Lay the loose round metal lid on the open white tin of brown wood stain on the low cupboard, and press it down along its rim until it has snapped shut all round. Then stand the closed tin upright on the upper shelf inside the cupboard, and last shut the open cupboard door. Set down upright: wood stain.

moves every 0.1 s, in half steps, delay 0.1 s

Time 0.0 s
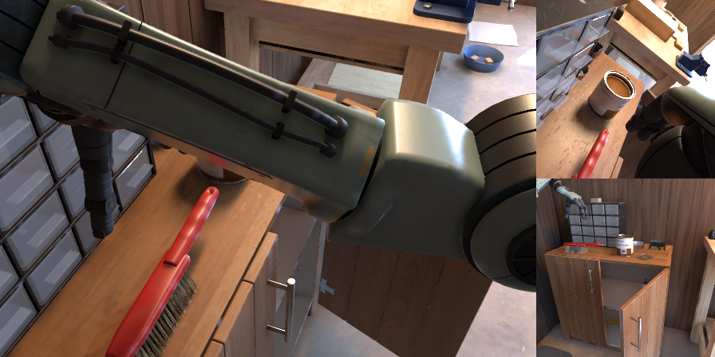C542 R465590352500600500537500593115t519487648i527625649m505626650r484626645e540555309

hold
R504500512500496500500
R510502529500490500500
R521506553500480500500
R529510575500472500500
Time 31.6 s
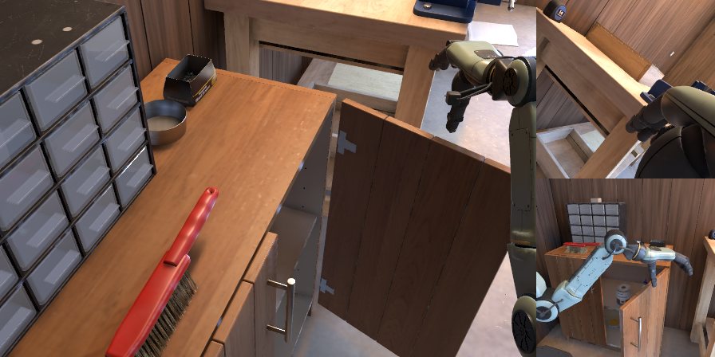C542 R584640462496590543492457590115t520489648i527624650m505624650r483624646e596654343

R470542467503494499500
R454522453503490499500
R440512443500488500500
R432510442499486502500t504495499
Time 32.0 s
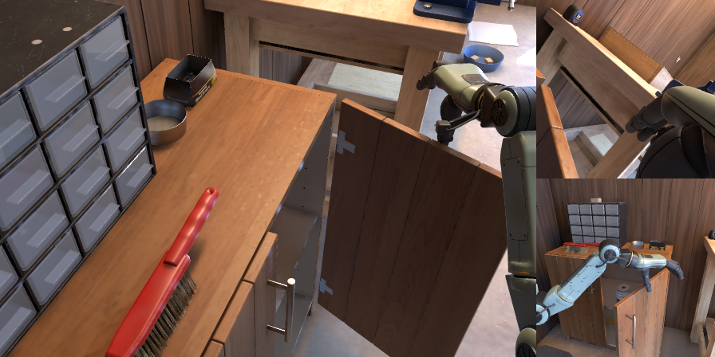C542 R575645452494590544486456589112t517493649i527624650m505624650r483624646e595658333

R430506448499486502500t504494499
R430500454500484500500t501498499
R426500459500484500500
R425500467499484502500t499502500
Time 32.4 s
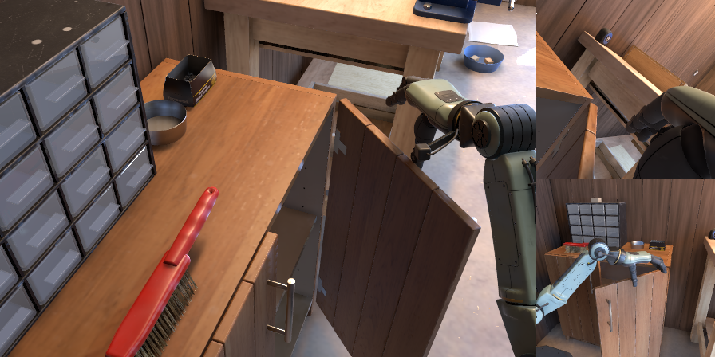C542 R559645442489590543476456586115t520487647i527624650m505624650r483624646e592660326

R424500474499484502500t499502501
R429500480499484502500
R434500484499486502500
R440500488500488500500
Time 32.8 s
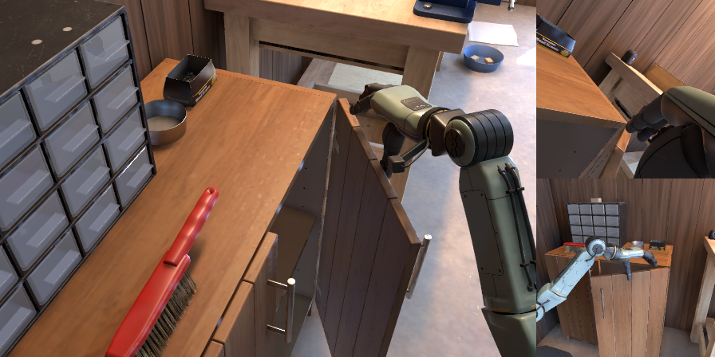C542 R543645437484590541467456583115t519489648i527624650m505624650r483624646e589660326

R445500492500488500500
R450500496499490502500
R456500498499492502500
R460500500500492500500
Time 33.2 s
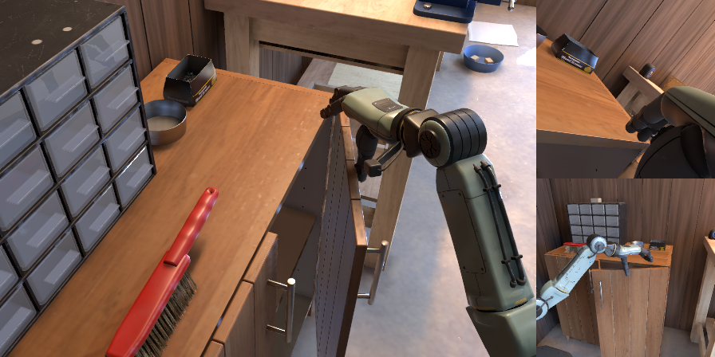C542 R531646436481590539460456581115t519489648i527624650m505624650r483624646e586659328

R461498500500494500500
R465498502499494502500t501499500
R467500503499494502500
R471500504500496500500t502500500
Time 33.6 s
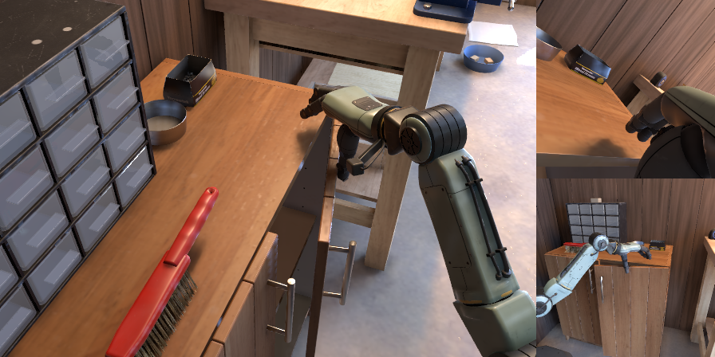C542 R523645436479590538457456579115t519488648i527624650m505624650r483624646e583658330

R473500505502496501500
R473500505502496501500t501500500
R474500505500496500500
R484498503t499500500
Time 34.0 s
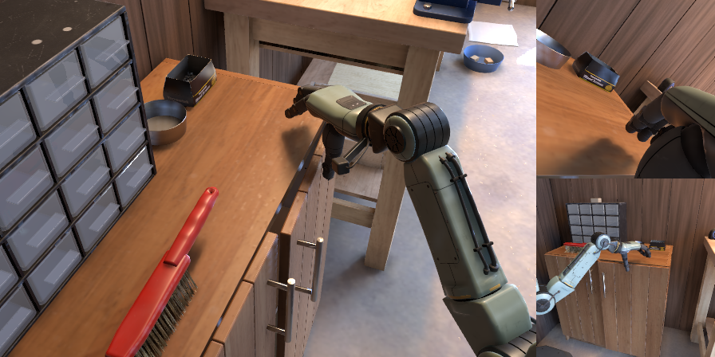C542 R517645437478590538454456577115t520489648i527624650m505624650r483624646e581657333

hold
R500500500
hold
hold
R508488496
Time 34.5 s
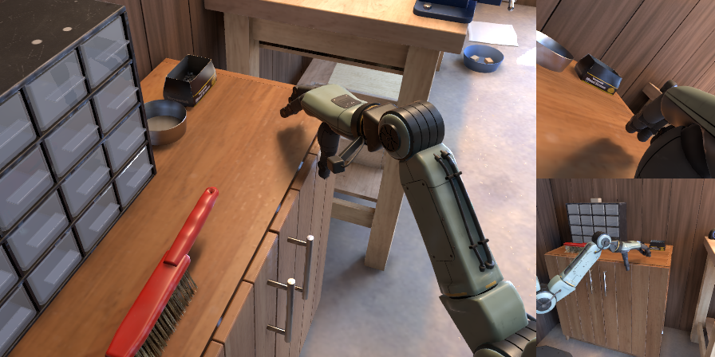C542 R516645437478590538454456577115t520489648i527624650m505624650r483624646e581657333

R520472493
R535452487
R547438483
R550432480
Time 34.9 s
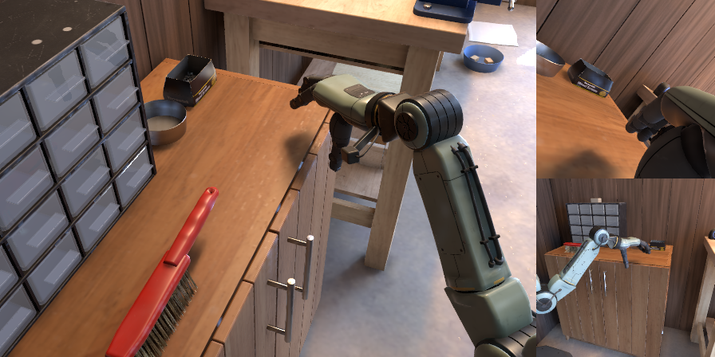C542 R523636435477590538454456577115t520489648i527624650m505624650r483624646e582656335

R550432480
R540444483
R528462489
R515480495
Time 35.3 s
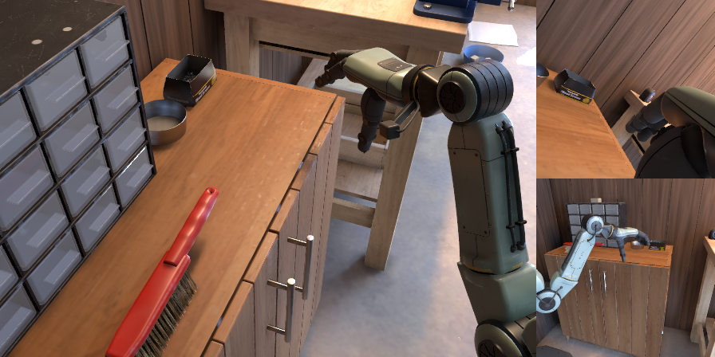C542 R532624431477590538454456577115t519489648i527624650m505624650r483624646e582654340

hold
hold
hold
hold
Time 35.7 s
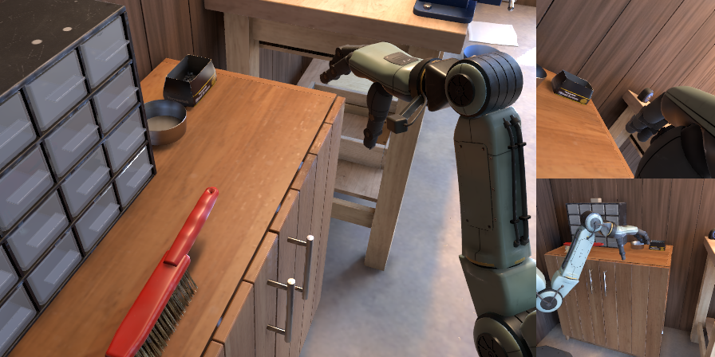C542 R533623431478590538454456577115t519489648i527624650m505624650r483624646e582654341

hold
hold
hold
hold
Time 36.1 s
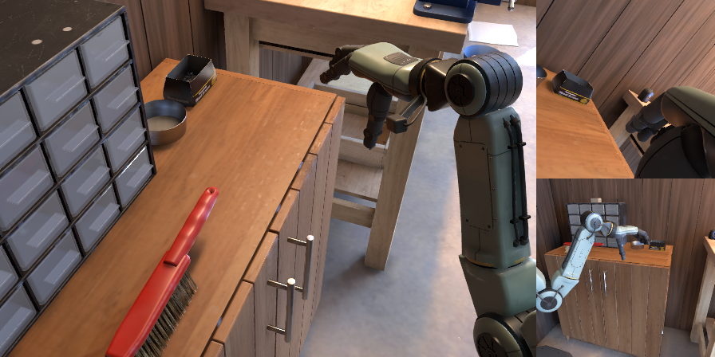C542 R533623431478590538454456577115t519489648i527624650m505624650r483624646e582654341

hold
hold
hold
hold
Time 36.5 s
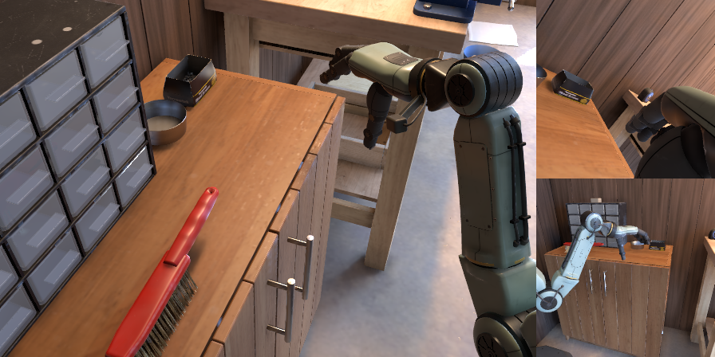C542 R533623431478590538454456577115t519489648i527624650m505624650r483624646e582654341

done
